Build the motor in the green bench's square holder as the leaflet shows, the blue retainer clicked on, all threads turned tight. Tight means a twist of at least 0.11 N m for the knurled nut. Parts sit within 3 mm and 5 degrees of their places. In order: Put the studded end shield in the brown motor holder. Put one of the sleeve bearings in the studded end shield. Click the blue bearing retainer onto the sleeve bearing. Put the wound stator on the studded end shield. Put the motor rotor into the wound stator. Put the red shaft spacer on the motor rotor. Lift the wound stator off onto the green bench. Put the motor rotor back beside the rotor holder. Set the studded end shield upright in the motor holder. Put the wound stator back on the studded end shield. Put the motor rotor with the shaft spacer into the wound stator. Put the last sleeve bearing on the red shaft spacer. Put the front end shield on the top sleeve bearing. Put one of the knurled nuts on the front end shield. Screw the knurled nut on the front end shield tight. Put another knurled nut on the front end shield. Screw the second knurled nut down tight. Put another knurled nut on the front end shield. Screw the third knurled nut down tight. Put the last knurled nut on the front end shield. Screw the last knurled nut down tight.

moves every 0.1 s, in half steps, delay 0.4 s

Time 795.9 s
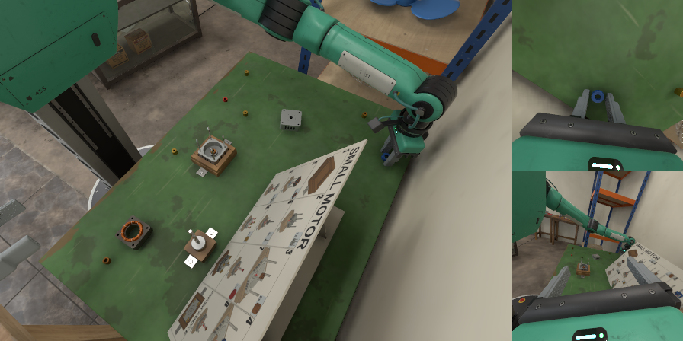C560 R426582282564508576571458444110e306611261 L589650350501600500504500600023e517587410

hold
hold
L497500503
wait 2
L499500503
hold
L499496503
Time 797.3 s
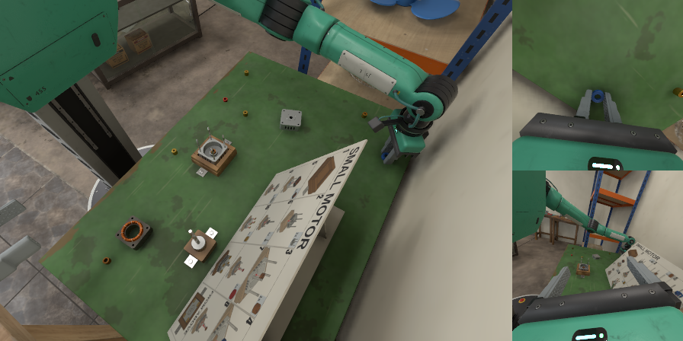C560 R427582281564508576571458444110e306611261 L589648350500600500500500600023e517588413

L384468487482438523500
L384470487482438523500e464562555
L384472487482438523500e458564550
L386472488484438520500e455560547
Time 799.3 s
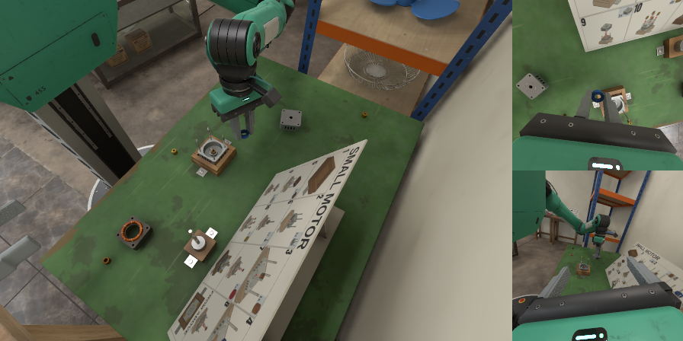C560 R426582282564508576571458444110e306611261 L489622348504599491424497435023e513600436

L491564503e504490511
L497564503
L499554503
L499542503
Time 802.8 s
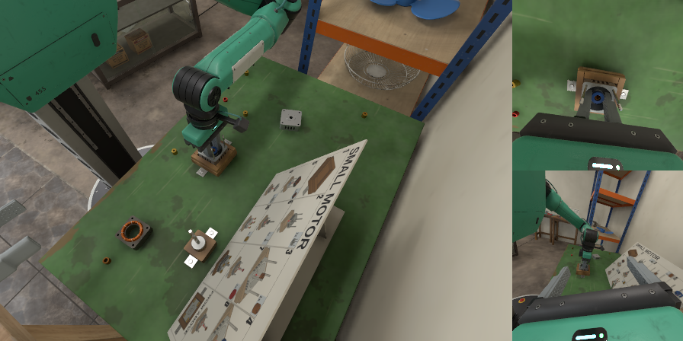C560 R426582281564508576571458444110e306611261 L473644350501600500446500416022e514598433

hold
hold
hold
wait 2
L501504504
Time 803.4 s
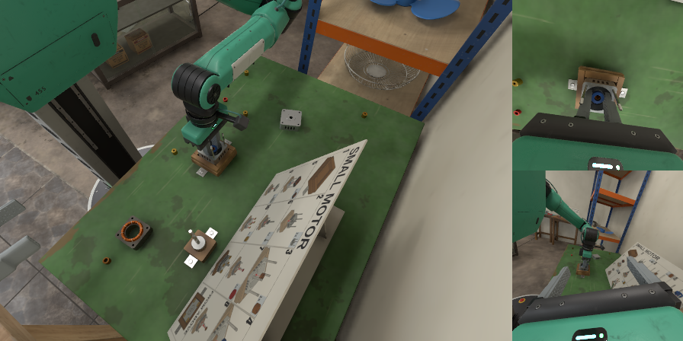C560 R426582281564508576571458444110e306611261 L473643350501600500446500416022e514597433

L501508504
hold
L499502503500500500510
L499500503500500500503
hold
L501496502
L501492502
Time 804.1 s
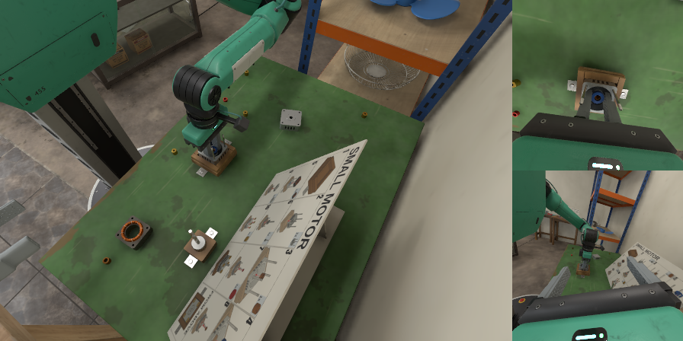C560 R426582281564508576571458444110e306611261 L473644350501600499446500416022e514598433

L499488503
L499488503
L499492503
hold
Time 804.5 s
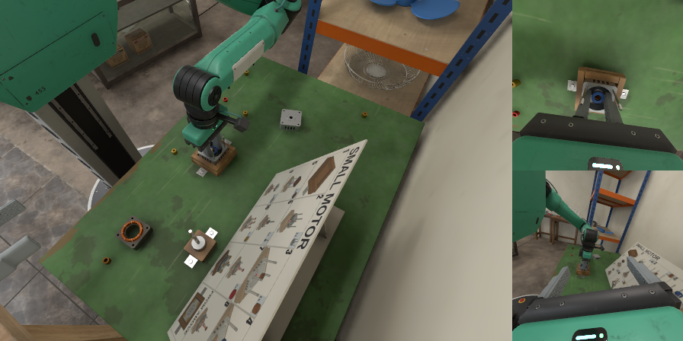C560 R426582281564508576571458444110e306611261 L473644350501600500446500416025e514597433

hold
R483488499 L501474502
R465476497 L501446502
R446464495 L499426503
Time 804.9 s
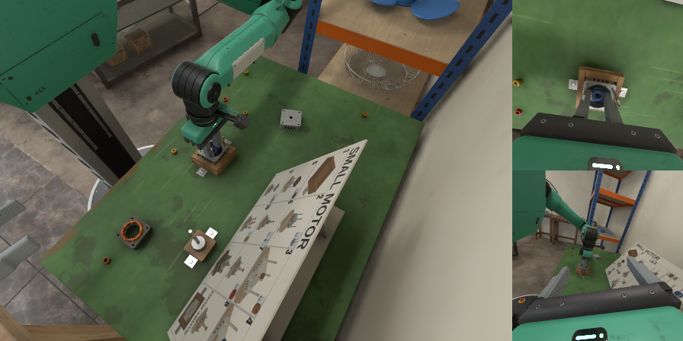C560 R426582281564508576571458444110e306611261 L473643350501600499446500416025e515597433

R437460496 L498420501499500498500e523448480
R437460496 L499420490496500493500e528430469
R446462495 L500426475492500488500e528418457
R458470495 L500446443488498479500e519428426
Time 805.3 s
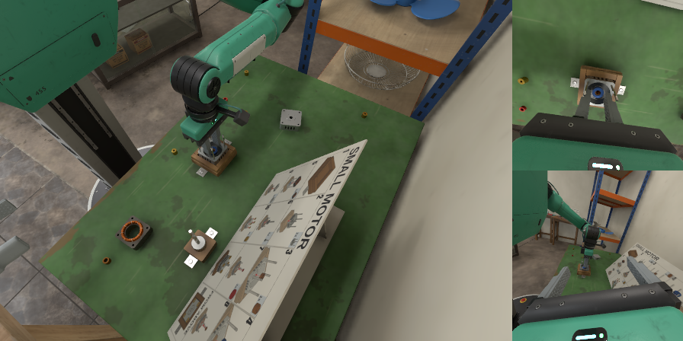C560 R422579281564508576571458444110e302610264 L473636350501600499446500416025e516593432

R470478498 L498466414484498472500e506450401
R483490499 L496480396480498467500e494468390
L496486396480498467500e490454391
L496488406481496468500e485456400
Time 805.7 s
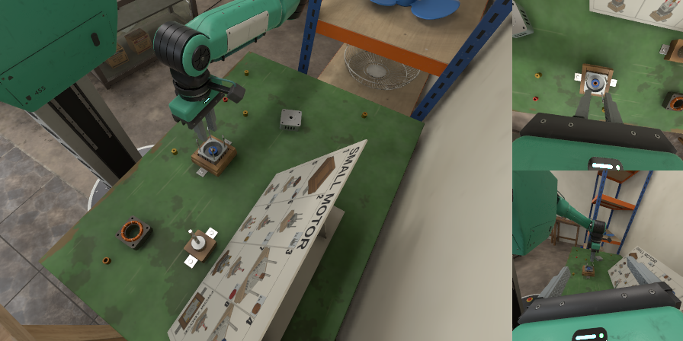C560 R410571279565508576571458444110e297610269 L473620346507600495446500416025e522578422

L498490418483498474500e480470416
R499496504 L498492437487498479500
L498494458491500486500
L498496482494500494500
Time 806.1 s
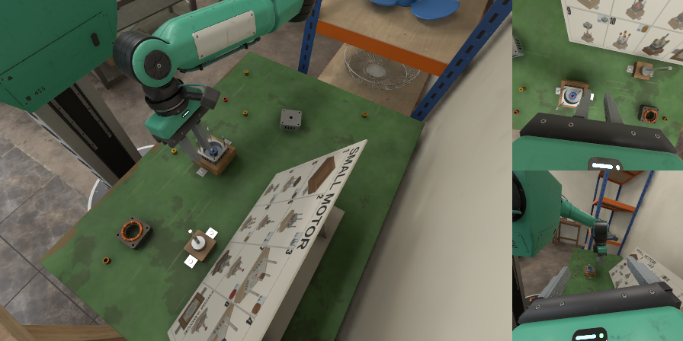C560 R407570279564508576572458444110e297611270 L472616323532593482448501414025e519569400

hold
hold
hold
hold
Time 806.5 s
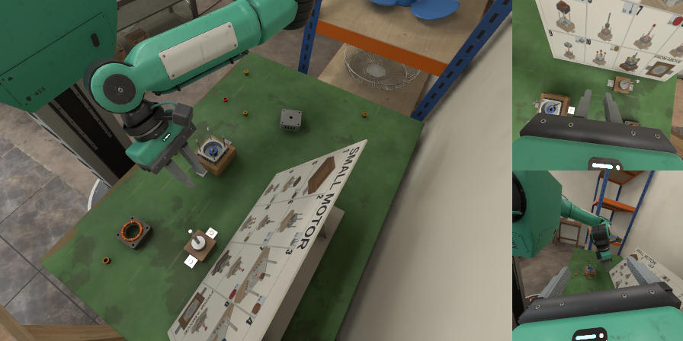C560 R407570279564508576572458444110e297611270 L472615313542588476449501414025e516567390

hold
R498496505
hold
hold
hold
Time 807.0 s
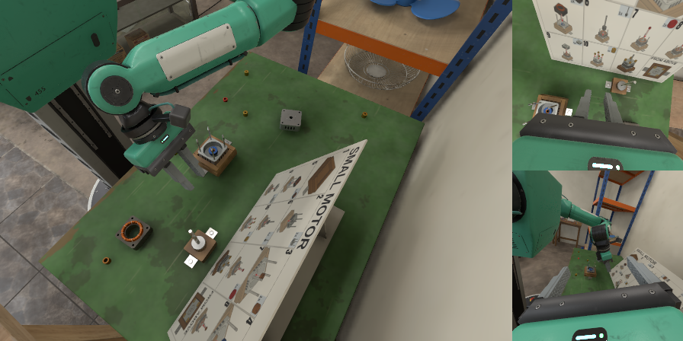C560 R407570279564508576572458444110e297611270 L472615313542587475449500414025e516567390

B496500500
B483498500
B467497500
L489494506499500498500 B456496500
B454496499
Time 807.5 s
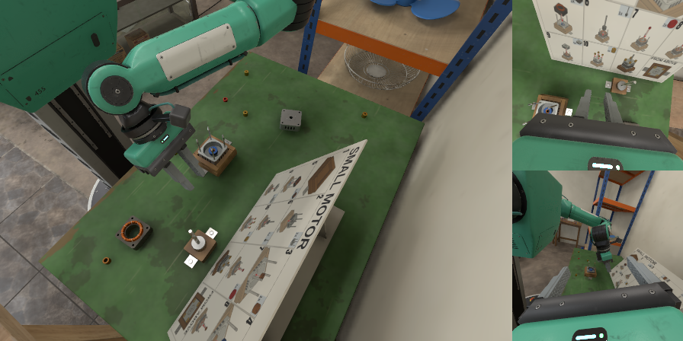C560 R407569279564508576572458444110e296611270 L471615313542587475449500414025e516568391

B461496500
R509502497 B476498500
L512504498
hold
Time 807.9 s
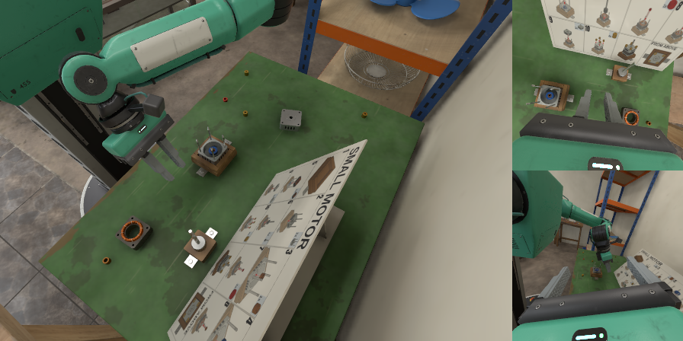C560 R389569288564507576571458444110e282611278 L453614321543587475449500414025e502567397

hold
hold
hold
hold
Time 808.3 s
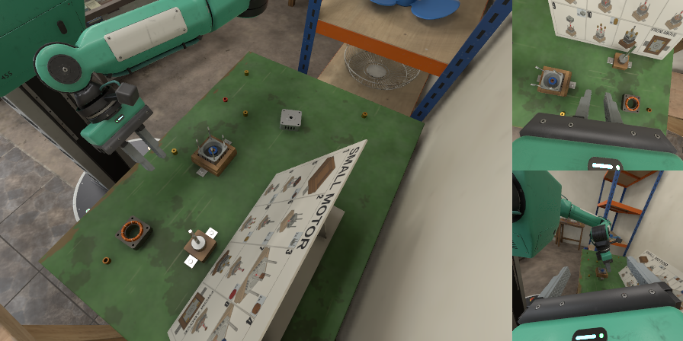C560 R388570289564508576572458444110e277611280 L452615322542587475449500414025e496568400

hold
hold
L487510486500500500540
L471524465500500500540
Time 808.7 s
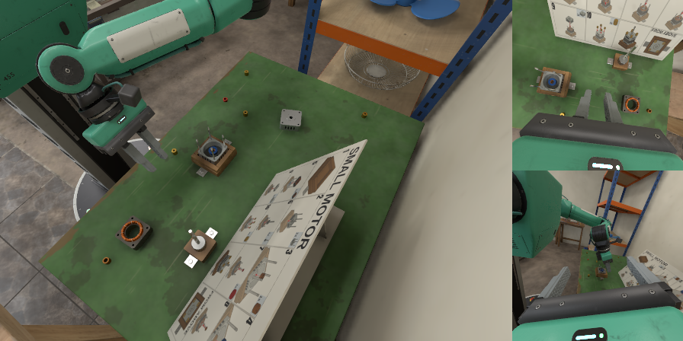C560 R386569289564508576571458444110e276611280 L451615323542587475449500414025e496567400

L457538443500500500540
L453546429500500500526
L447552425
L447556425
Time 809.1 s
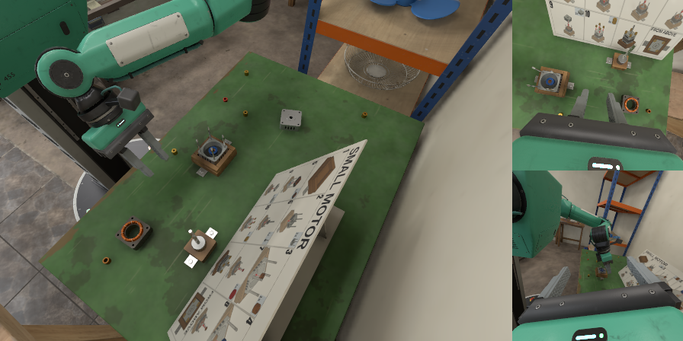C560 R387569289564508576571458444110e277611280 L449617319542587475449500414057e494569396

L453560436
L464560449
L477550470498500501500
L489538487
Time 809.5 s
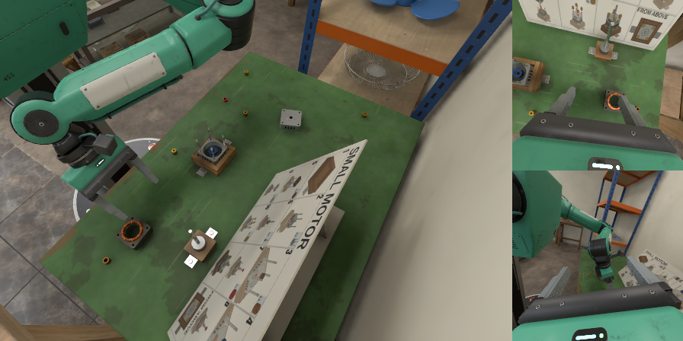C560 R387569289564508576571458444110e277611280 L439628304542587476449501414083e483576381

L497522499
hold
hold
hold
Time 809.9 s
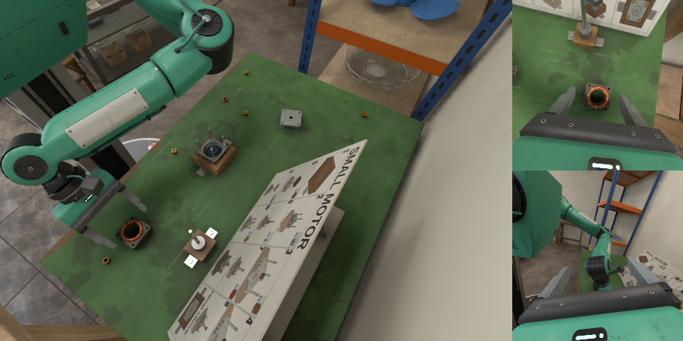C560 R387569289564508576571458444110e277611280 L433640296542587476449501414083e476582375

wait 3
L498516501498500501500
L498534501499500503500
L499538503499500503500
L499528503
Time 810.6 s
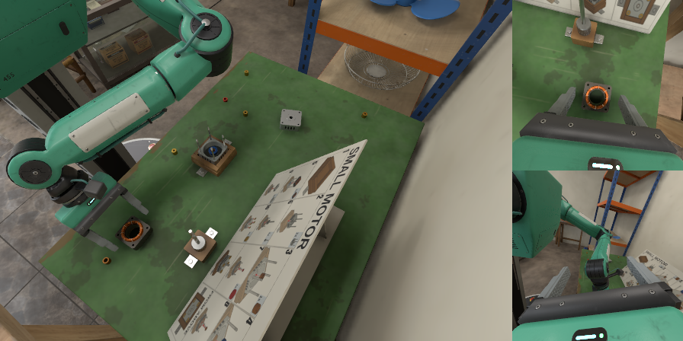C560 R387569289564508576571458444110e277611280 L433640296542587475449500414083e476583375

L499514503
hold
hold
L499498503500500500460
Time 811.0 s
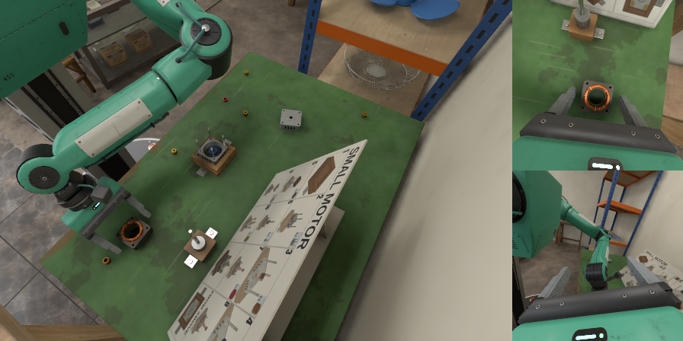C560 R387569289564508576571458444110e277611280 L433646295541588475449499414083e475586376

L499498503500500500460
L499498503500500500460
L499498503500500500460
L501498502498500501490
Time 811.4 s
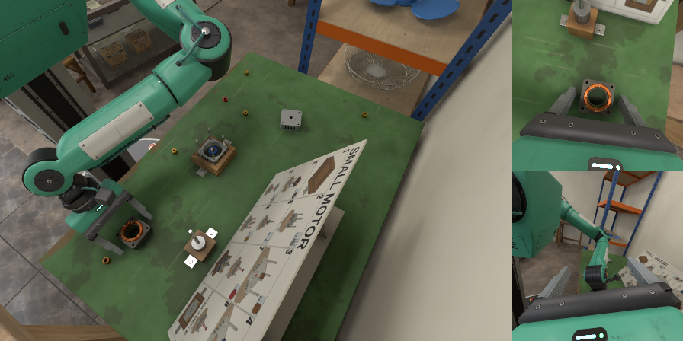C560 R387569289564508576571458444110e277611280 L433648295541588475449499414079e475587376

L501498502498500501490
L501498502500500500490
hold
hold
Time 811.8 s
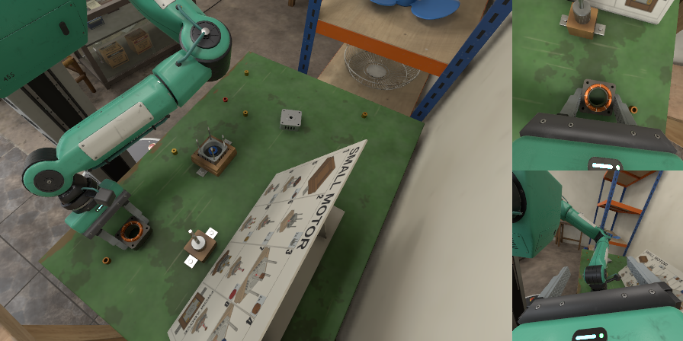C560 R387569289564508576571458444110e277611280 L433648296541588475449499414058e475587376

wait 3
L503478508
L510458518e520472508
L526448538498502501500
L539448559
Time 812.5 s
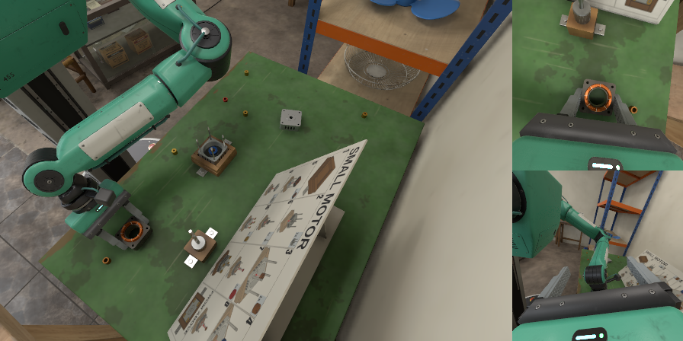C560 R387569289564508576571458444110e277611280 L433648295541588475449499414058e475587376

L550450574
L556450578
L557456582501502497500
L559456581
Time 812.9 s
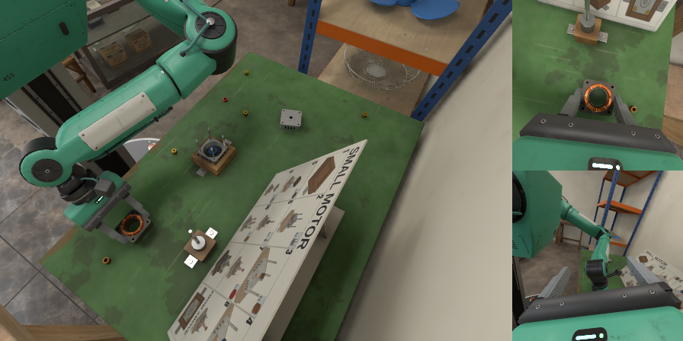C560 R387569289564508576571458444110e277611280 L437640300540588474448499414058e482581382

L558458584e548464591
L560458583500500500500e544462597
L558458584500502500500e537466602
L560458583e533466609
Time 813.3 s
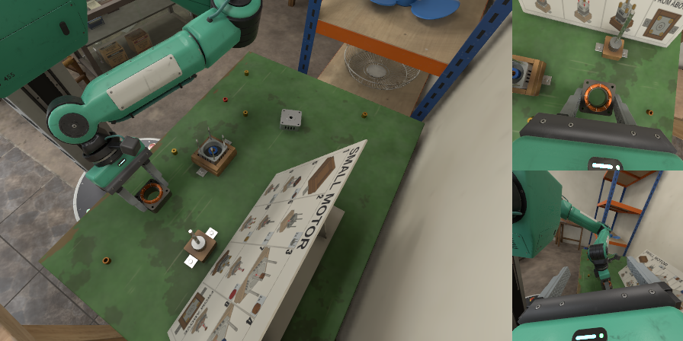C560 R387569289564508576571458444110e277611280 L448631316540588474447499415058e494575398

L558460584e525466612
L557466580e516470609
L547490569500500500500e506486593
L534514550e500502570
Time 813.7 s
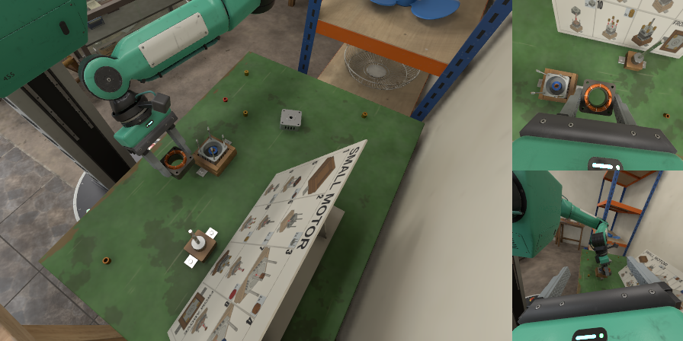C560 R387569289564508576571458444110e277611280 L461623333540588473447499415058e502568420

L518528528e498512539
L506528511e498512513
L499518503
L498504501
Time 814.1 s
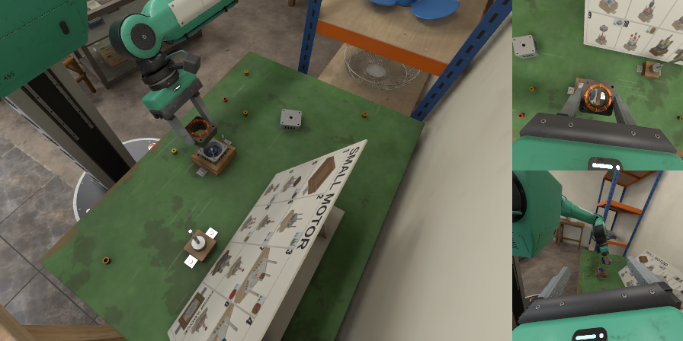C560 R387569289564508576571458444110e277611280 L473620349540588473446499416058e504565439

hold
hold
hold
hold
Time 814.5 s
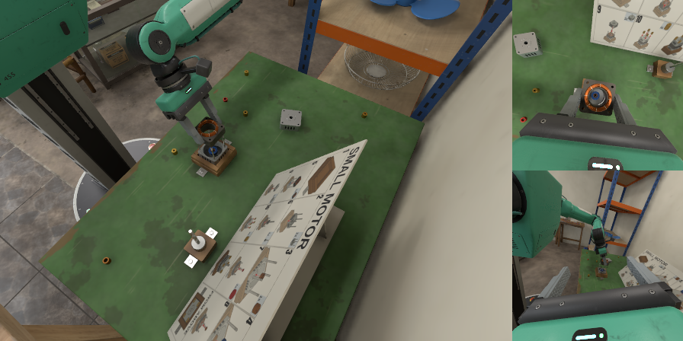C560 R387569289564508576571458444110e277611280 L474624350540588474447499416058e504567441

hold
L499500503
L499504503502500499500
L498506501
L498508501
L499508503
L499508504
L499508504
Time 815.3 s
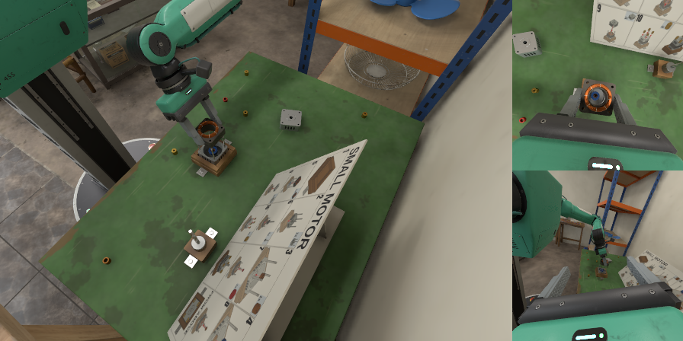C560 R387569289564508576571458444110e277611280 L474625350540588474447500416058e504567440

L499508503
L499508503
L499508503
L499508503
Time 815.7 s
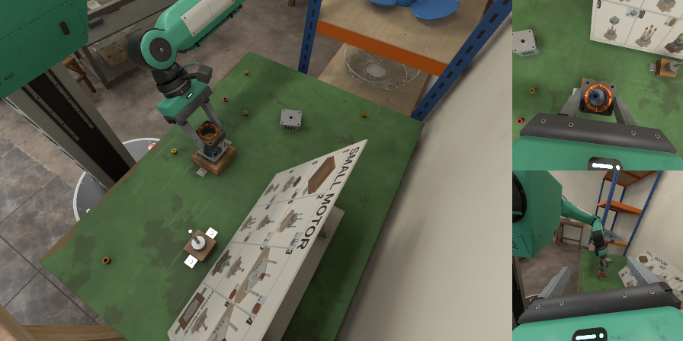C560 R387569289564508576571458444110e277611280 L474628349540588474446500416058e504569440

L499506503
L499506503
L499508503
L499508503
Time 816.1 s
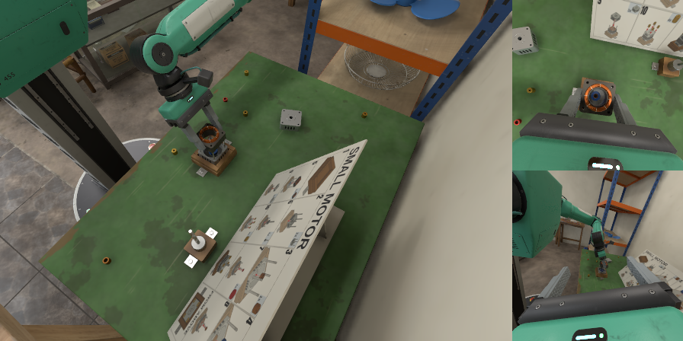C560 R387569289564508576571458444110e277611280 L474630349540588474446500416058e504570440

L497508503
L497506503
L499508503
L501508502
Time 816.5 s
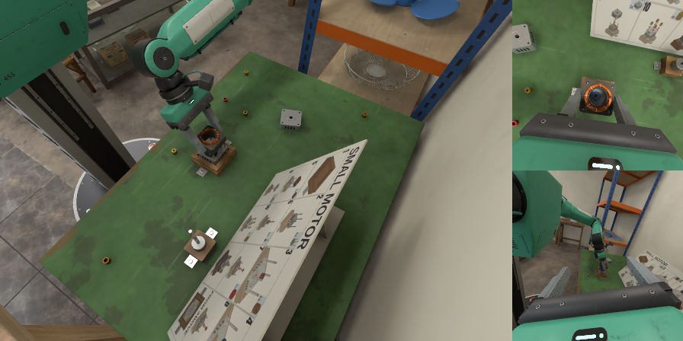C560 R387569289564508576571458444110e277611280 L474633349540588474447500416058e503572440

L499508503
L499506503
L499508503
L499508503
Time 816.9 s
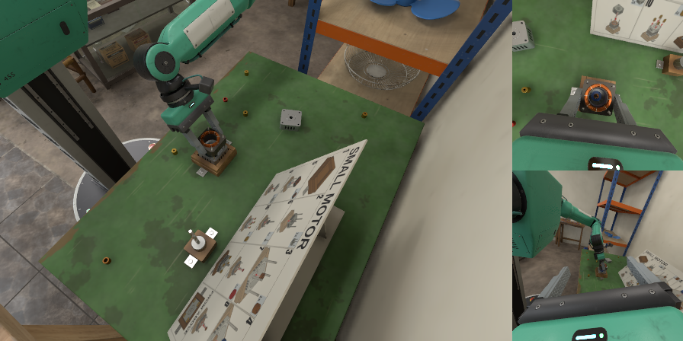C560 R387569289564508576571458444110e277611280 L474635349540588474447500416058e503573440

L499508503
L499508503e499502498
L499508503e499502498
L499504503e499500498
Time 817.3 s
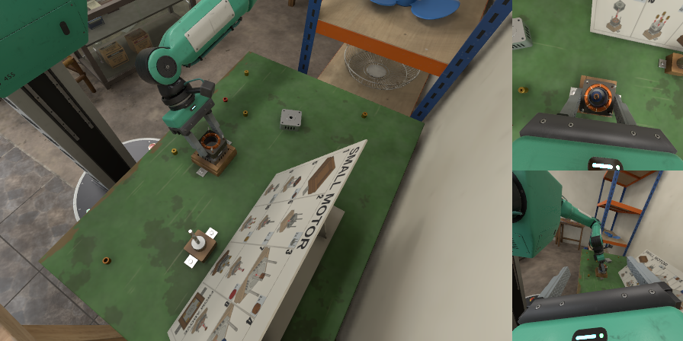C560 R387569289564508576571458444110e277611280 L474637349540588474446500416058e503574440

Le499500498
hold
hold
hold
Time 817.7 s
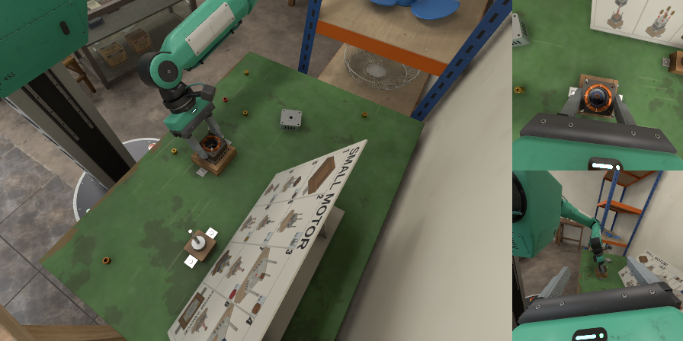C560 R387569289564508576571458444110e277611280 L474640349540588474447500416058e503575440

L499498503500500500512
hold
hold
hold
hold
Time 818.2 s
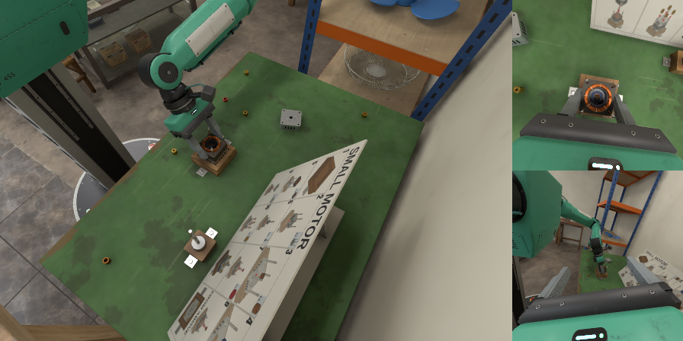C560 R387569289564508576571458444110e277611280 L474640349540588474447500416060e503575440

hold
L499474503
L501448502
L501426502e509458501
L499420498e509452497
L499422477500506500500e509454482
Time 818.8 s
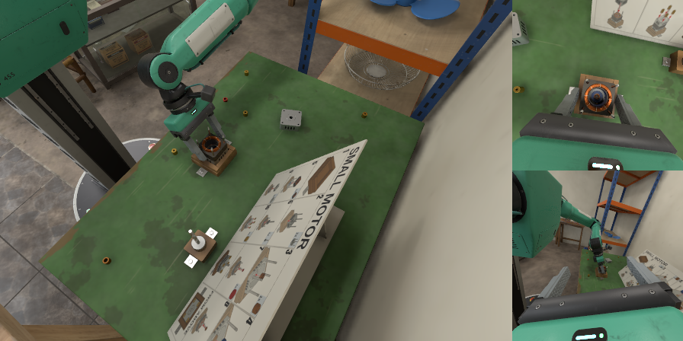C560 R387569289564508576571458444110e277611280 L474638349540588474446500416070e503574440

L498436450499512498500e505464460
L498456420499516498500e501474434
L499468397497518499464
L497480387497520499500
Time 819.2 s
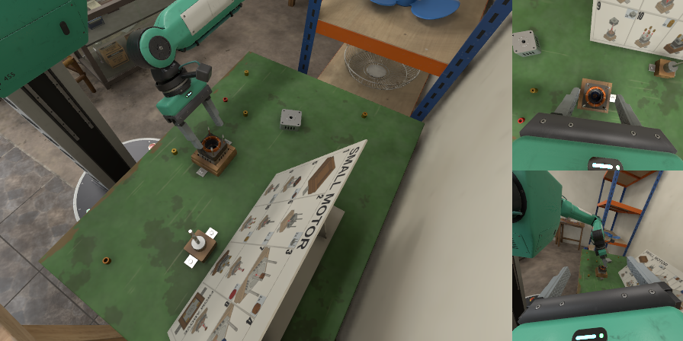C560 R387569289564508576571458444110e277611280 L473621346539588473444500417070e504565439

L497482385497520499500
L497484385497520497500
L497484387497522497500e480488416
L497488385497522497500e475490415
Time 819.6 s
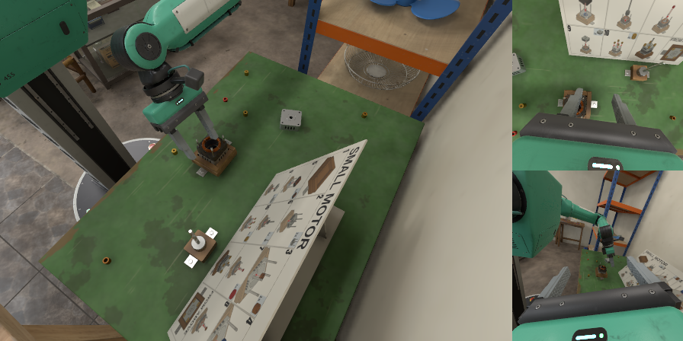C560 R387569289564508576571458444110e277611280 L473615328537587468435500424036e504561423

L498492389497520499500e473496420
L498510408497514499500
L500528432
L499540466
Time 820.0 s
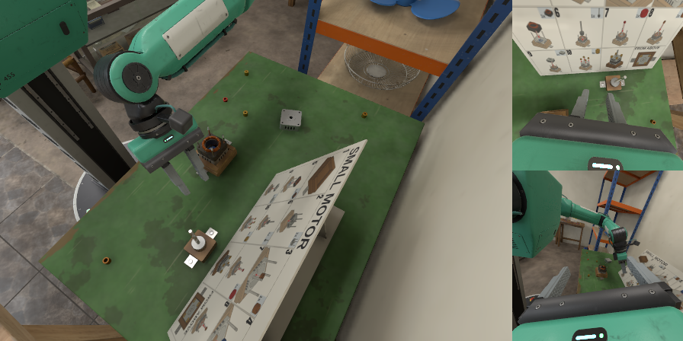C560 R387569289564508576571458444110e277611280 L472613303533587463425501434034e499559406

L499538492
L499522503
hold
L499500503
